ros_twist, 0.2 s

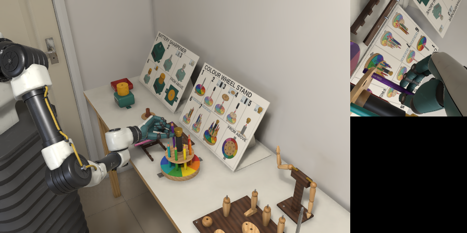R 336 -469 942, 36 -91 -20, 93 37 -2, 7, tips 15 35 125, 24 58 126, 7 57 125, -10 41 63, -21 40 57. Base. Camera -662 -943 1746, 76 35 -55, 38 -92 -5

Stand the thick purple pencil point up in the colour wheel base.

twist: {linear: {x: -0.002, y: 0.001, z: -0.054}, angular: {x: 0.03, y: 0.03, z: 0.00}}
gripper: {position: 0.004}
thumb: {thumb_x: 0.007, thumb_y: -0.002, thumb_z: -0.002}
index: {index_x: 0.000, index_y: 0.000, index_z: 0.000}
middle: {middle_x: 0.000, middle_y: 0.000, middle_z: 0.000}
ring: {ring_x: 0.000, ring_y: 0.000, ring_z: 0.000}
little: {little_x: 0.000, little_y: 0.000, little_z: 0.000}
cmd_vel: {linear: {x: 0.000, y: 0.000}, angular: {z: 0.00}}
